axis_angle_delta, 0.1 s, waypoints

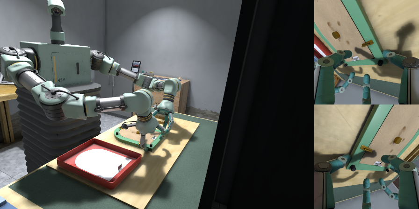R 586 70 49, -9 48 -87, -14 86 49, 81, tips 0 -51 147, 41 24 147, -41 24 147. L 567 187 51, 8 -49 -87, -15 86 -49, 82, tips 0 51 146, 42 -24 146, -42 -24 146. Base. Camera 984 -553 443, -50 82 -30, 84 54 8

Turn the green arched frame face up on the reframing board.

right position: 0.0 0.4 2.2; rotation: 0.61 -0.47 -0.63 0.7; gripper: 6.6; thumb: 0.0 0.8 0.0; index: 0.0 0.0 0.0; middle: 0.0 0.0 0.0
left position: 0.1 -0.3 2.3; rotation: -0.42 -0.15 -0.89 0.9; gripper: 6.7; thumb: 0.0 -0.9 0.0; index: 0.0 0.0 0.0; middle: 0.0 0.0 0.0
base: 0.0 0.0 0.0
